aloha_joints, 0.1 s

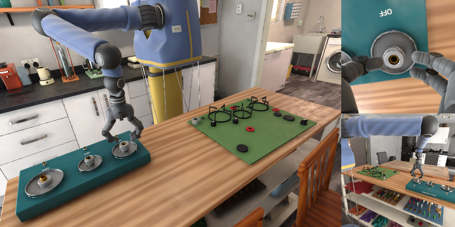R joints 107 80 -123 105 -75 -3 39, 587 -661 110, -1 -3 -100, 26 96 -3, 46, tips 0 -37 160, 15 32 162, -15 32 161. Torso joints 830. Base. Camera 1282 -838 584, -76 46 -47, 55 83 -7
[1.870, 1.393, -2.148, 1.831, -1.301, -0.051, 0.687, 0.30, 0.000, -0.037, 0.160, 0.015, 0.032, 0.162, -0.015, 0.032, 0.161, 0.830, 0.000, 0.000, 0.000]

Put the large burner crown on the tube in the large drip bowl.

[1.858, 1.376, -2.123, 1.901, -1.314, -0.054, 0.772, 0.36, 0.000, -0.039, 0.162, 0.015, 0.038, 0.165, -0.015, 0.037, 0.165, 0.830, 0.000, 0.000, 0.000]
